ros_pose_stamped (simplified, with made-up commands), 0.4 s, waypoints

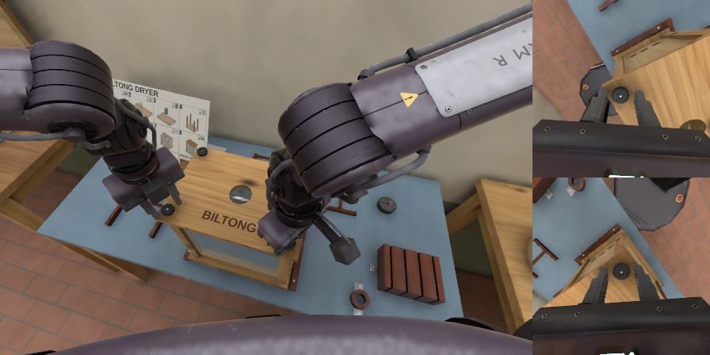R 291 -58 312, 0 0 -100, -61 79 0, 38. L 380 182 312, 0 0 -100, 61 -79 0, 38. Base. Head -4 54. Camera 129 -4 739, 58 -4 -81, -7 -100 0
right_pose: {position: {x: 0.2911, y: -0.0583, z: 0.3117}, orientation: {x: 0.324, y: -0.946, z: -0.001, w: 0.002}}
right_gripper: {position: 0.0378}
left_pose: {position: {x: 0.3796, y: 0.1822, z: 0.3121}, orientation: {x: 0.946, y: 0.325, z: -0.001, w: 0.000}}
left_gripper: {position: 0.0384}
base: {forward: 0.0000, left: 0.0000, turn_left: 0.000}
head: {pan: -0.068, tilt: 0.942}

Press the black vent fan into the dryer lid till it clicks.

right_pose: {position: {x: 0.3178, y: -0.1087, z: 0.3427}, orientation: {x: 0.329, y: -0.944, z: 0.000, w: 0.000}}
left_pose: {position: {x: 0.4047, y: 0.2104, z: 0.3628}, orientation: {x: 0.946, y: 0.325, z: 0.000, w: 0.000}}
